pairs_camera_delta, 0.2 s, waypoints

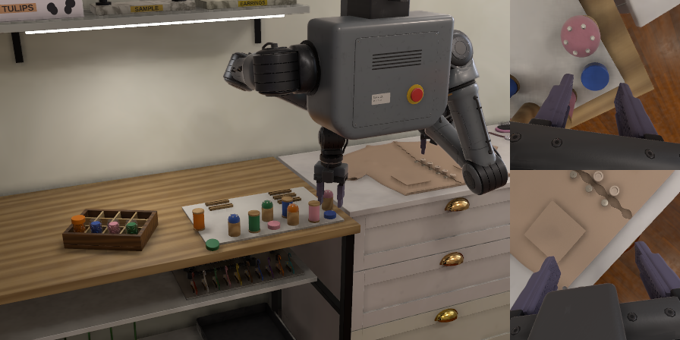R 619 -66 2056, 17 66 73, 95 8 -29, 94. L 233 97 1896, 2 94 35, 93 11 -35, 52. Camera 812, -2 -94 -35

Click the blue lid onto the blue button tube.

R: rotation rx=+0.0 ry=+0.0 rz=+0.1 | L: position x=+1 y=+24 z=+9 rotation rx=+0.1 ry=+0.1 rz=+0.0
